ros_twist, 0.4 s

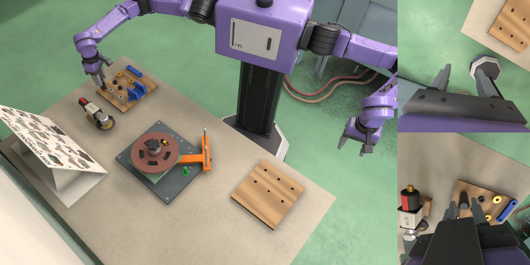R 402 -603 910, 0 1 -100, -97 -24 0, 36. L 401 450 1022, 0 0 -100, 1 -100 0, 59. Base. Camera 1121 276 1965, -50 -28 -82, -43 90 -4

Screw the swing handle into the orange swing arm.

right_twist: {linear: {x: 0.000, y: 0.000, z: 0.000}, angular: {x: 0.00, y: 0.00, z: 0.00}}
right_gripper: {position: 0.000}
left_twist: {linear: {x: 0.000, y: 0.000, z: 0.000}, angular: {x: 0.00, y: 0.00, z: 0.00}}
left_gripper: {position: 0.059}
cmd_vel: {linear: {x: 0.000, y: 0.000}, angular: {z: 0.000}}
